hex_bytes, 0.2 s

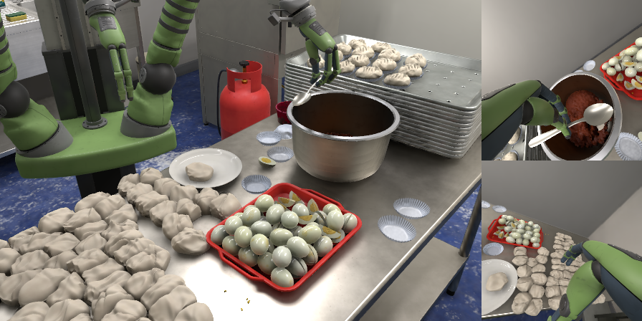R -282 387 953, 0 100 0, 34 0 -94, 118, tips 15 -28 141, 23 110 144, 6 110 144. L 191 445 1093, 5 99 13, -78 -4 63, 5, tips 15 -30 146, 23 -49 144, 6 -51 144. Camera 1526, -1 53 84, 100 2 0

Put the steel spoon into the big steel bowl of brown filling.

8008008008008008000008008008008008008008008008007C25EC8B983778180CFFF800800800800800800800800800
